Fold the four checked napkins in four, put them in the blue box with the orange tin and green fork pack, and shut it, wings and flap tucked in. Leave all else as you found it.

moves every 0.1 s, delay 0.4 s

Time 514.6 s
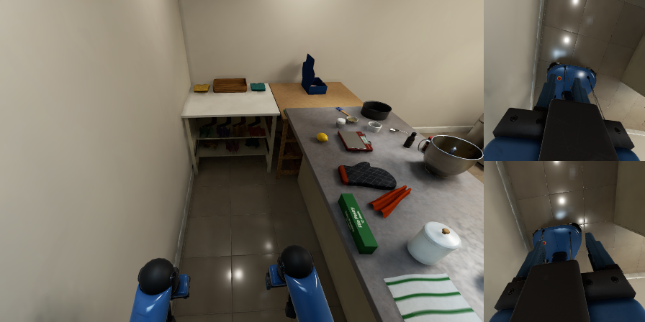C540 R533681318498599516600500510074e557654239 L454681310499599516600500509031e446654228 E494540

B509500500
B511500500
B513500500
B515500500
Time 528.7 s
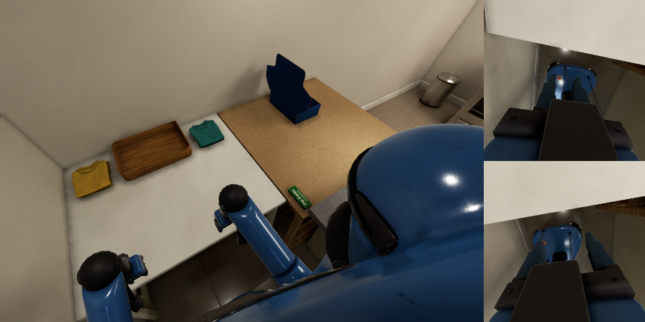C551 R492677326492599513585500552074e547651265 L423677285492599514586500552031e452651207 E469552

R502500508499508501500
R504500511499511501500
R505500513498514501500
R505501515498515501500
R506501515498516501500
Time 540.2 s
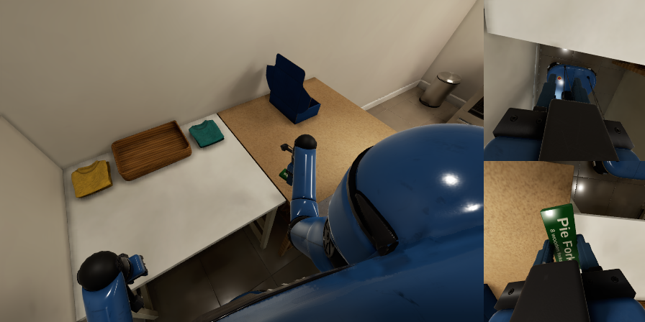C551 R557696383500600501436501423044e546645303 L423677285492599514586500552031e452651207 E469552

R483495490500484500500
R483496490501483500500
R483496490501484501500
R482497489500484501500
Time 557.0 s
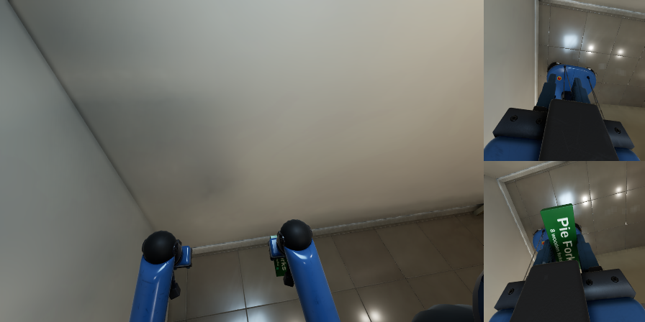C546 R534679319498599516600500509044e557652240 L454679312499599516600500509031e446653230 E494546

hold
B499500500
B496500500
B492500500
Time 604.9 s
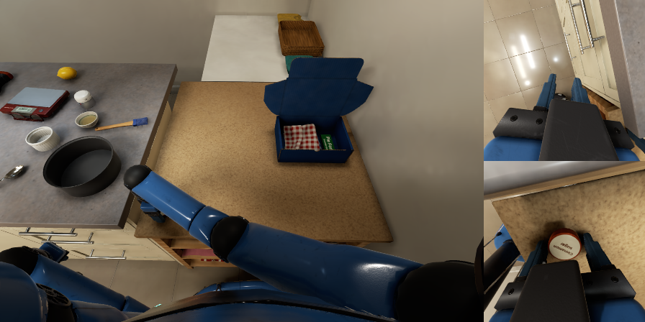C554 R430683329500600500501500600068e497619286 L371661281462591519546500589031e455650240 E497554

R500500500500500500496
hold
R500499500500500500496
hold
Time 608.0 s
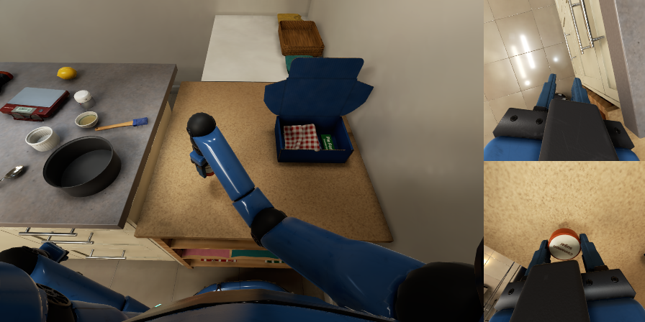C554 R476658361496600507566497575054e521629296 L371661281462591519546500589031e455650240 E497554

R532498518500511500500
R532498517500511500500
R532498517500511501500
R533498517500510501500
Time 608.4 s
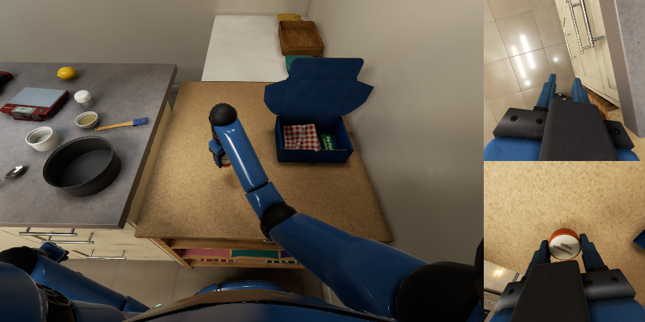C554 R491657369497600508578497562054e527629300 L371661281462591519546500589031e455650240 E497554

R533498517500510500500
R533498517500511500500
R533498517499511500500
R533498517499511500500
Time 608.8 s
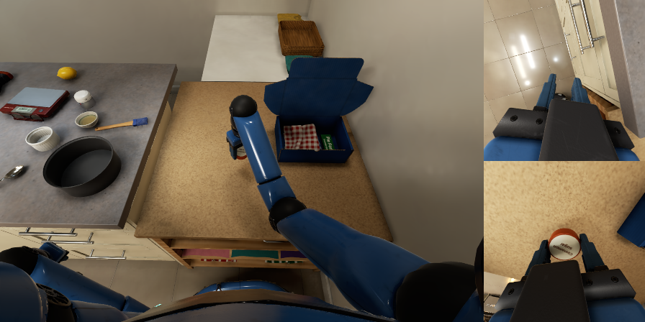C554 R505656377497600508587499548054e534629304 L371661281462591519546500589031e455650240 E497554

R533498516500511500500
R534498516501510500500
R535499516500510500500
R535499515500511500500
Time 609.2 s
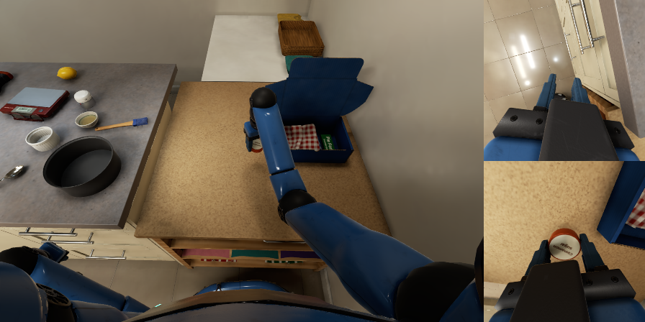C554 R520656385498600507594499533054e540626308 L371661281462591519546500589031e455650240 E497554

R534499515500511500500
R534499515500510501500
R532499513500509501500
R527499511500509500500
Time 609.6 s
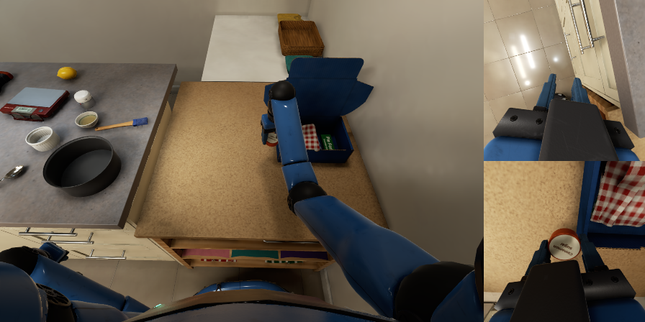C554 R535655392499600508599500517054e546623313 L371661281462591519546500589031e455650240 E497554

R519499508500506499500
R512499505500504500500
R506499502
R502499500
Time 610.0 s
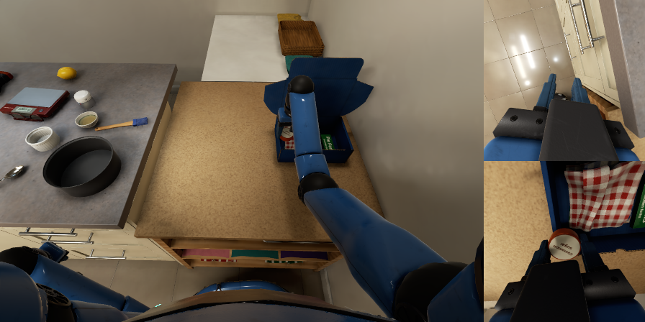C554 R549655398499600507600501502054e552619317 L371661281462591519546500589031e455650240 E497554

hold
hold
B500499500
B500492500
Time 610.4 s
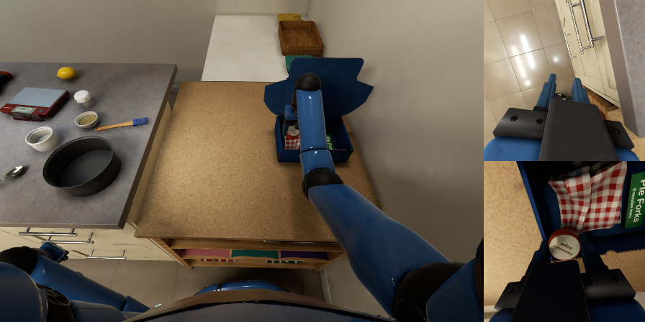C554 R553655399499600507600501498054e554618318 L371661281462591519546500589031e455650240 E497554

B500481500
B500469500
B500458500
B500450500
B500446501
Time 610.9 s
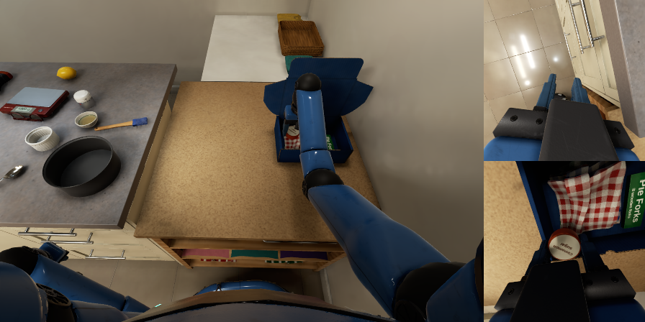C554 R553655399500600507600500499054e557618318 L372662281463591519546500589031e458650240 E497554

B499447501
B499450500
B500457500
B500466501
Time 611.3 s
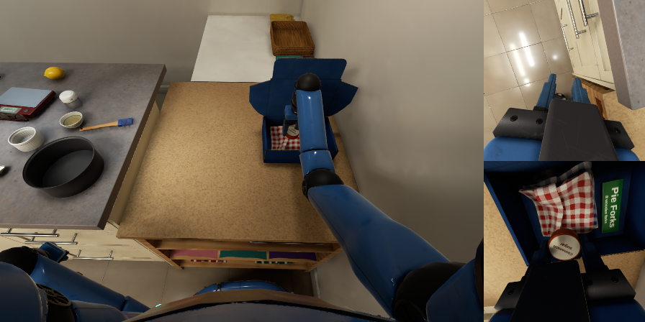C554 R553655399499600507600501499054e557618318 L371661281462591519546500589031e457650240 E497554

B500477500
hold
hold
hold
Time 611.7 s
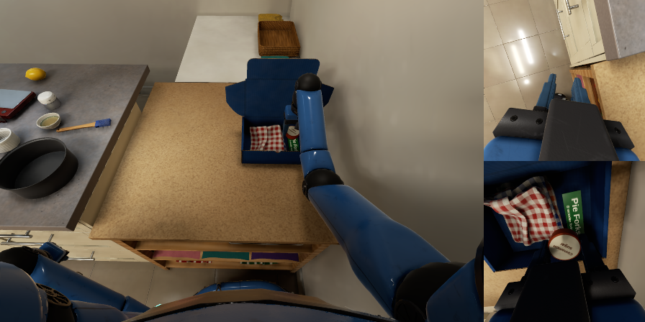C554 R552655399499600507600501499054e555618318 L371661281462590519546500589031e455650240 E497554

hold
hold
hold
hold
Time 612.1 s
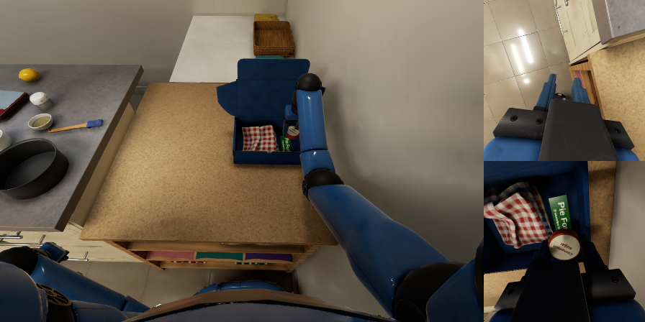C554 R553655399499600507600501499054e554618318 L371661281462591519546500589031e455650240 E497554

hold
hold
hold
R500501501
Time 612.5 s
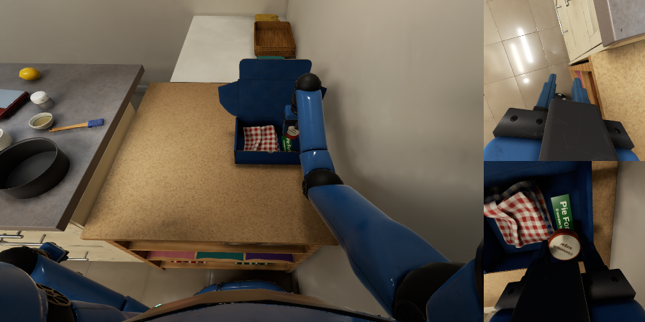C554 R552655399499600507600501499054e554618318 L371661281462591519546500589031e454650240 E497554

R500504502499500500500
R499507504498500500500
R498509506498500500500
R497511506497500500500
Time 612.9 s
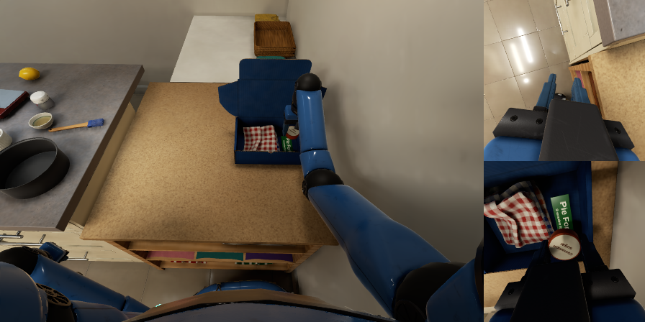C554 R553655399499600507600501499054e554618318 L372661281462591519546500589031e455650240 E497554

R498513505497500500500
R499514503498500499500
R500515501498500499500
R500514501
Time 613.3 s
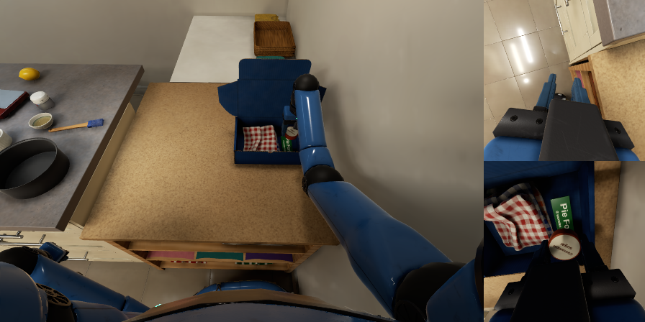C554 R552659401499600504600501499054e554615321 L371661281462591519546500589031e455650240 E497554

R500515500
R500515499
R500515500
R500514500
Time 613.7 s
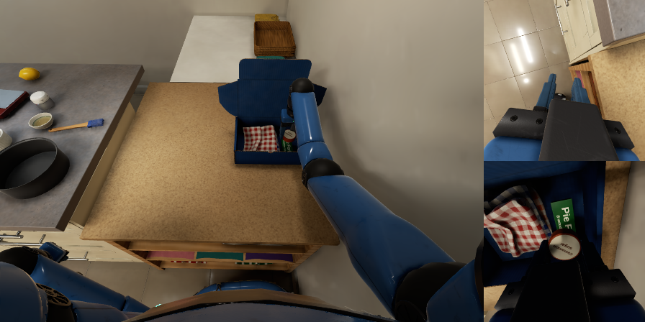C554 R551666402500600500600500499054e553612323 L371661281462591519546500589031e455650240 E497554

R500512500
R500509500
R500505500
R500502500
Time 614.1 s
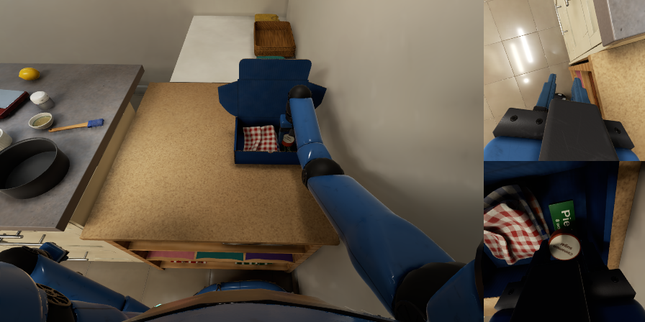C554 R551672403500600500600500499054e553612323 L371661281462591519546500589031e455650240 E497554

hold
hold
hold
R500501499
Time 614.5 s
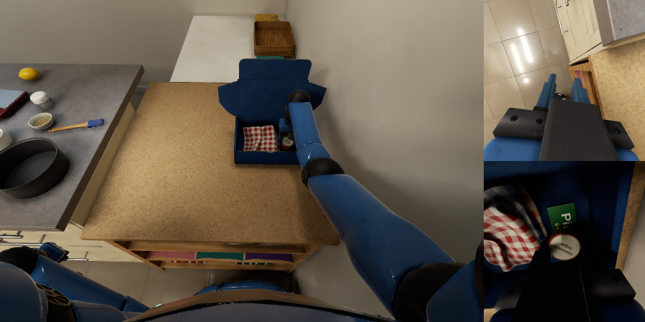C554 R551676403500600500600500499054e553612323 L371661281462591519546500589031e455650240 E497554

R500502499
R500503500
R500503500
R500503500
R500503500
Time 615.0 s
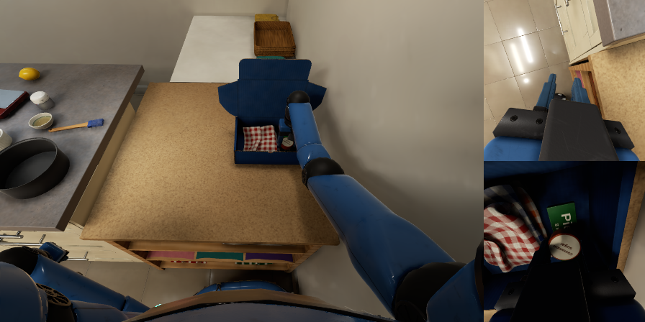C554 R551677402500600500600500499054e553612323 L371661281462591519546500589031e455650240 E497554

hold
hold
hold
hold
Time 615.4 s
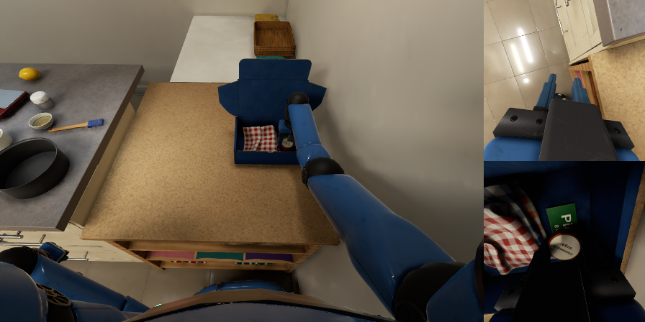C554 R551678403500600500600500499054e553612323 L371661281462591519546500589031e455650240 E497554

R500501500
hold
hold
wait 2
R500500500500500500510
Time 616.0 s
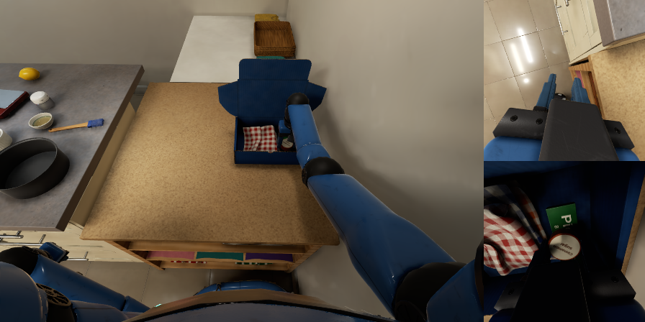C554 R551679403500600500600500499054e553612323 L371661281462591519546500589031e455650240 E497554

R500500500500500500507
hold
hold
hold
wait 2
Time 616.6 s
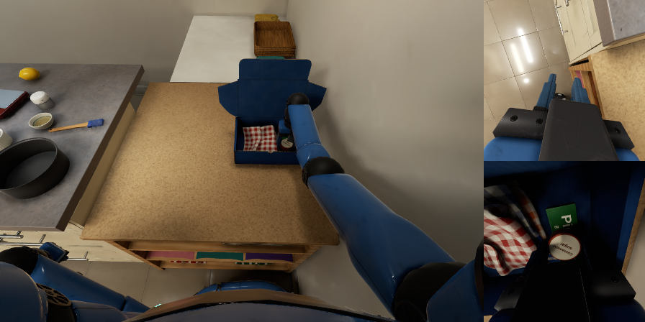C554 R551679403500600500600500499064e553612323 L371661281462591519546500589031e455650240 E497554

hold
R500496499
R501492499
R501486499
R501481500
R500478500
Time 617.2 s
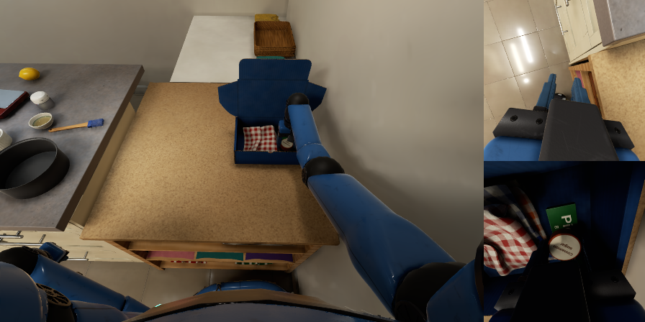C554 R551678403500600500600500499061e553612323 L371661281462591519546500589031e455650240 E497554

R500475500
R500475500502500501500
R500476499506500501500
R499477494509500500500
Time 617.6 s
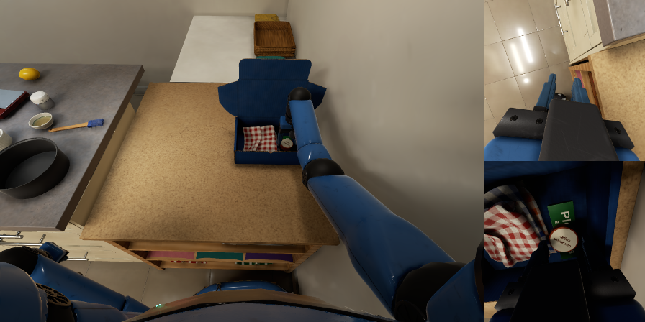C554 R552670403500600500600500499061e553613322 L371661281462591519546500589031e455650240 E497554

R499478490510500500500
R498481487510500501500
R498484487509500501500
R499489490507500500500
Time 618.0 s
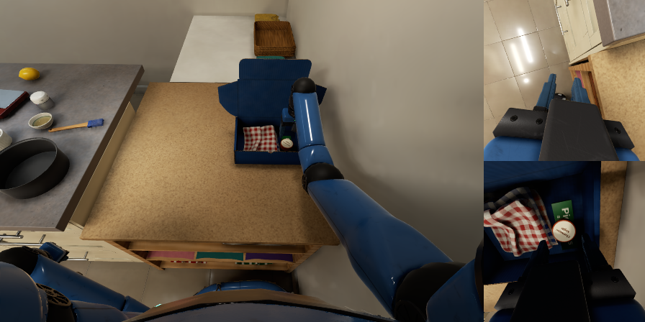C554 R551659402500600509600501499061e553618318 L371661281462591519546500589031e455650240 E497554

R500493493504500500500
R500497496
hold
R500500500500500500500
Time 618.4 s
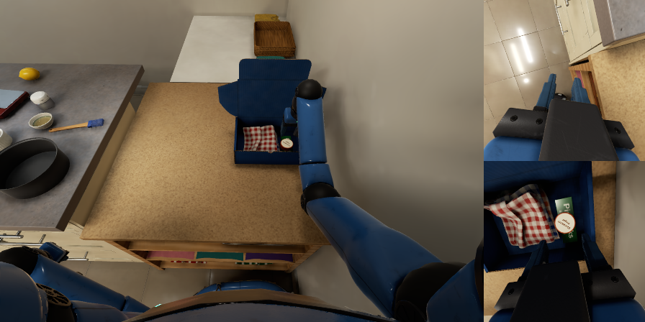C554 R551652397499597523600501499061e553627310 L371661281462591519546500589031e455650240 E497554

hold
L500499500500500500497
R500499500501500500500 L499494504501501501500
R499498501502500500495 L497488509502502503500
R499497501503500500500 L495481516503504506500
R499495501503500500491 L493474523505505508494
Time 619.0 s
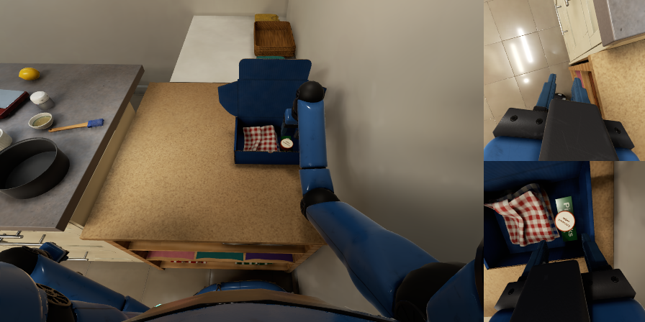C554 R551651395499597524600502499061e554628309 L371661281462591519546500589031e455650240 E497554

R499493502504500500500 L494470529506506509500
R498493503505500500488 L495470533506507510496
R498493503506500501500 L497475535506509509500
R498494502506500501494 L500482536505510506496
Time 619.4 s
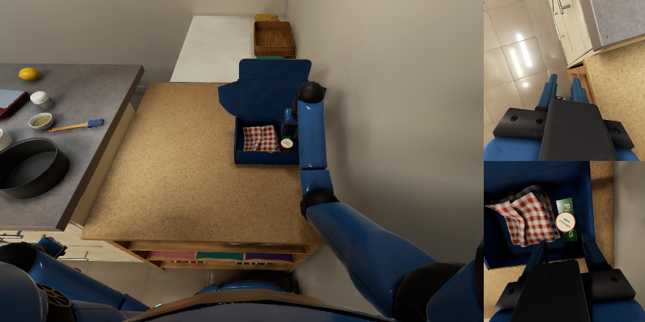C554 R551650396499596527600502499061e553628308 L370654286457587524549500587022e451650242 E497554

R499494503506500500500 L506487537503511503500
R498493505505500500494 L513490539501513501496
R498493505505500500500 L520492540500513500500
R498494506506500500494 L525494540500513500500
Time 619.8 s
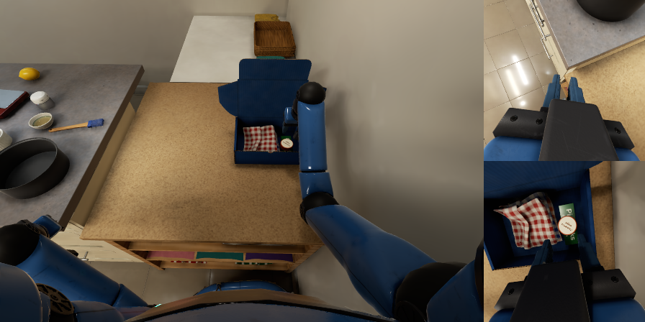C554 R550647397498594535600503499041e553630306 L368643301450578537559500580013e445650245 E497554

R498495506506500501500 L528494540501513500500
R498494506505500501494 L531494539501513500496
R498493506505500500500 L533494538500514500500
R498493507506500500495 L533494538500514500495
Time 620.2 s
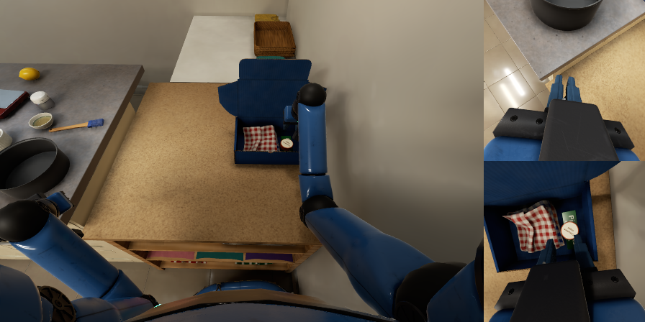C554 R549644399498591542600502499029e553631305 L375639319456577547573500568009e440650252 E497554

R497493506505500500500 L531494536500513499500
R497492506505500500500 L530493534500512499500
R497492507505500500500 L531492532501512500500
R497493506505500499494 L533491531501511500500
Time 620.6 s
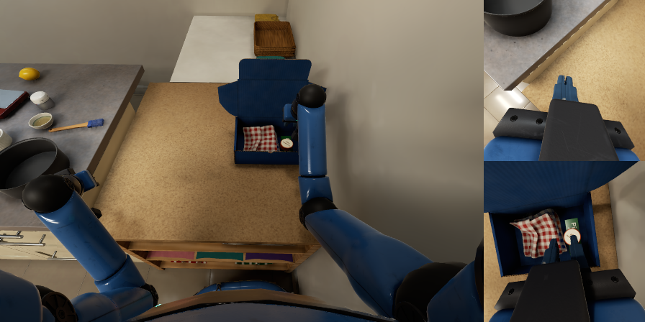C554 R548642402498587550600503499018e553632304 L389636336467577555586501552000e438649259 E497554

R497492506505500499500 L534491530500511500500
R497492507504501499500 L535491529500511500500
R496491507504501499500 L535491528500511499500
R495491507505500500496 L536491527501511499500
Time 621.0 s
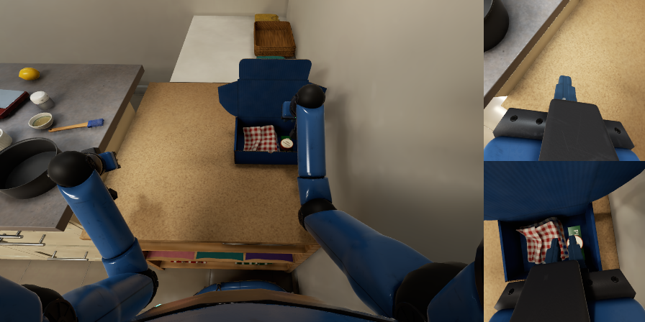C554 R547639405498583556600503500012e552632304 L403633351477577560594500535000e438646267 E497554

R495492507505500500500 L537491527501511500500
R496492507505500499500 L536491527500511500500
R496492507504500499500 L536490528500511500500
R496492507504500499494 L535491528500511500500
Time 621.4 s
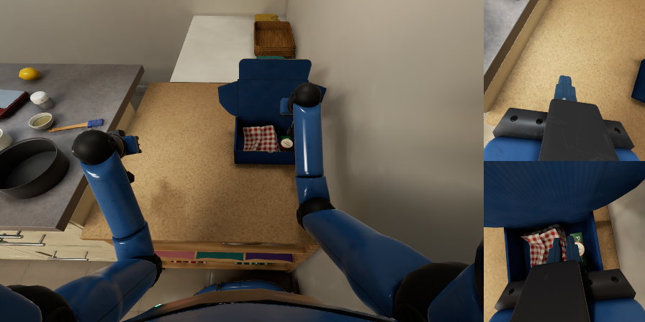C554 R545635408499579562600502499006e551631304 L418629364488577563598500519000e439643277 E497554

R496492507505501499500 L534491529500511499500
R496492508505501500500 L533490529500511499500
R495493508504500500500 L531490530501510500500
R495493508505500500500 L530491531501509500500
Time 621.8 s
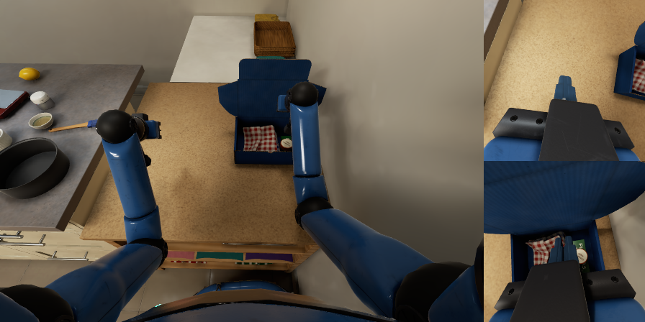C554 R543631411500574567600501499000e549631305 L435625377498577564600501503000e443639287 E497554

R496493508505500500500 L530491532500508500500
R496493508505500500500 L528490533500508500500
R496493509505500500500 L527490534501508500500
R496494509504500500500 L527491534501507499500
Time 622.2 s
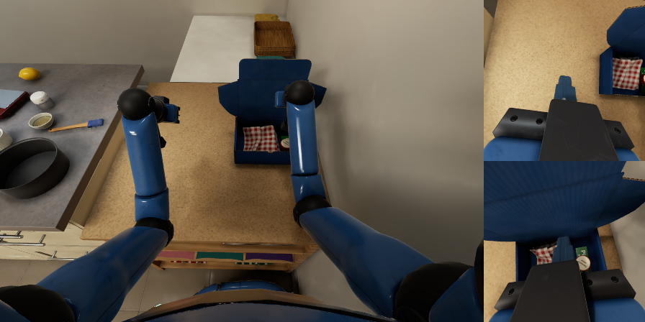C554 R541628415501569572600500498000e548630305 L449621390508577564599500487000e446632298 E497554

R496493509504500500500 L526491535500507499500
R495493508505500500500 L525491534500508500500
R496495507504500500500 L523491531501507500500
R496496507504500500500 L519492527501506500500
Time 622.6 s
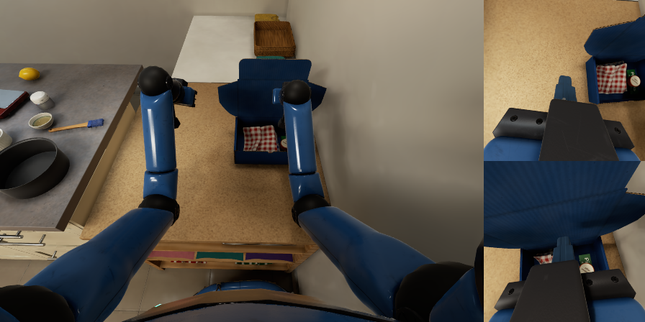C554 R539626419501564577600500498000e547629306 L462618405516577562597500475000e450623309 E497554

R497496505 L513494520501504500500
R499497503502500500500 L508496513501502500500
L503498506500501500500
hold
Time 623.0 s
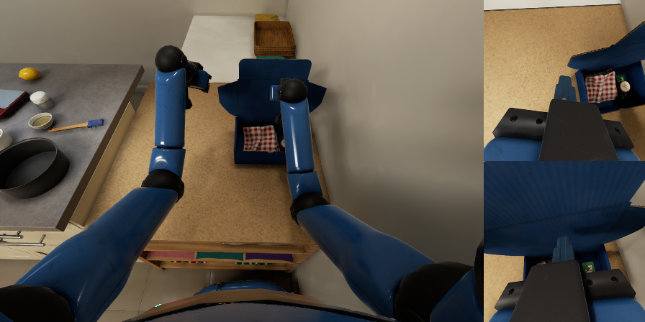C554 R538623422501559581600500498000e547629307 L473614419523577560593500464000e454611318 E497554

hold
hold
R500500500 L501500503
L503501506
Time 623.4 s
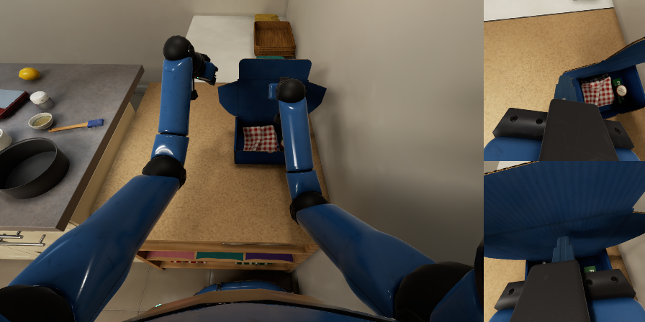C554 R537622424501557582600500498000e546628307 L476613425525577559592500461000e455607321 E497554

R500500501 L506501510
R500500502 L507501514
R500499502499499499500 L508503516
R500499502 L508504517501500500500
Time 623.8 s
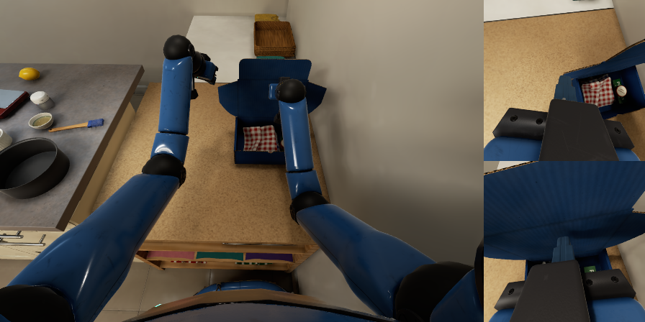C554 R537622424501557582600500498000e546629307 L476613426525577559592500461000e455606321 E497554

R500500502500500500500 L508506515
L507507513
L505508512
L504510510
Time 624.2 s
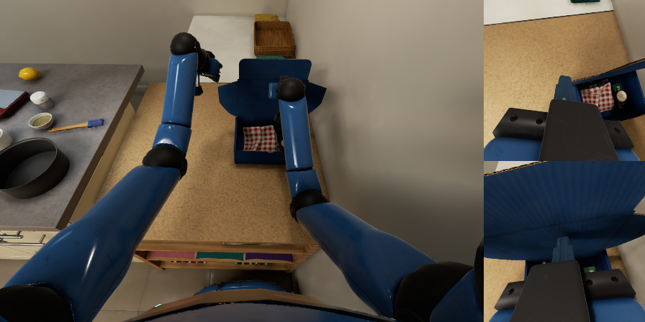C554 R537622425501558582600500499000e546628308 L480615433525577559592500461000e457600325 E497554

L504512509
L503515508
L502516506
R500499500 L502515504
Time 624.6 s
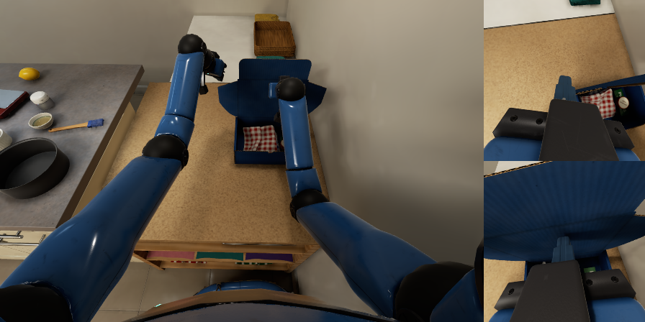C554 R537623425501557582600500499000e546628308 L483619439525577559592500461000e458594327 E497554

L501512502
L500507501
L500503500
hold
